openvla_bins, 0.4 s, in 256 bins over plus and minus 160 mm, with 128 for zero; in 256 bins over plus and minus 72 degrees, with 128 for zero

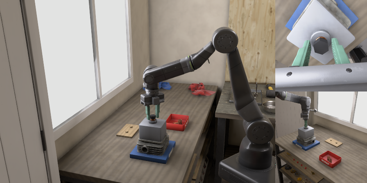R 77 126 1462, 3 95 32, 91 -16 39, 40. Base. Camera 785, -4 -95 -31

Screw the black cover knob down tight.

128 128 128 125 50 102 92 128 128 128
